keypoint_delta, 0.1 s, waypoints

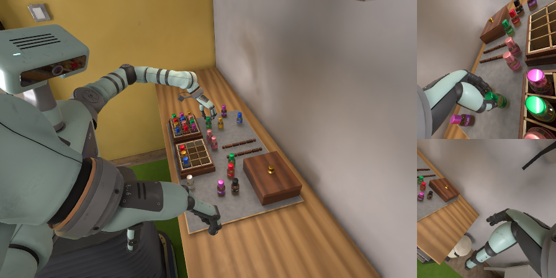R -64 265 138, 0 100 0, 96 0 27, 81, tips 13 -10 103, 18 89 104, 3 90 105. L -44 605 888, -1 100 0, -91 -1 43, 16, tips 13 -26 105, 18 -55 105, 3 -53 105. Base. Camera 685, -4 64 77, 100 7 0

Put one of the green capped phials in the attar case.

R500500500 L489437483514500494487500507t500496499i500502500m500501500 B500499500
